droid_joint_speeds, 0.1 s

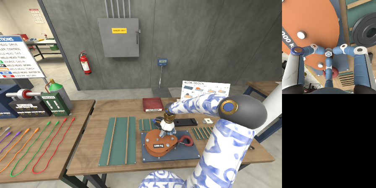R joints 45 33 50 120 -37 43 73, 451 -25 70, 1 0 -100, 71 -70 0, 24, tips 0 -20 132, 17 10 132, -17 10 132. Torso joints 576. Base. Camera 27 151 743, 80 0 -60, -1 -100 0

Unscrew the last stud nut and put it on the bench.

[-0.43, -0.19, -0.53, -0.01, 0.42, -0.14, 1.88, 0.83, 0.000, 0.000, 0.000, 0.000, 0.000, 0.000, 0.000, 0.000, 0.000, -0.003, 0.000, 0.000, 0.00]
